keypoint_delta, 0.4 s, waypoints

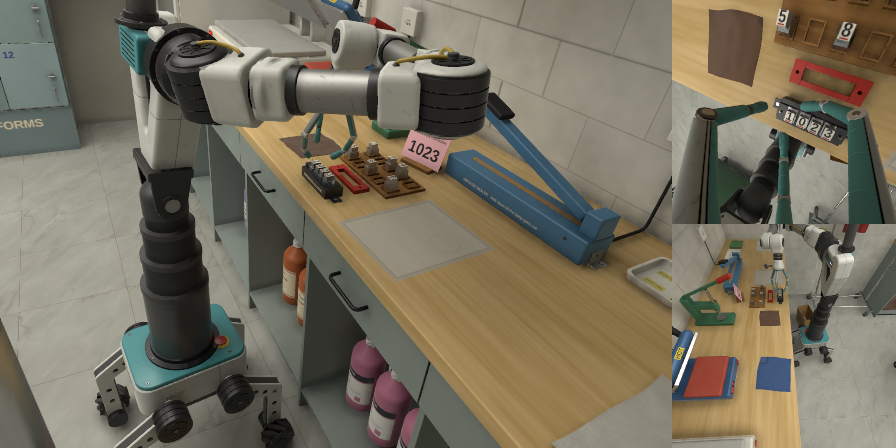R 1 485 1060, -17 94 30, 23 33 -92, 57, tips 0 -35 200, 30 18 199, -30 17 199. Base. Camera 1424, 5 55 83, 100 -8 0

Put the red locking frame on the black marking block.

R526500501547509498454490509t500500500i500500500m501500500 B500500500
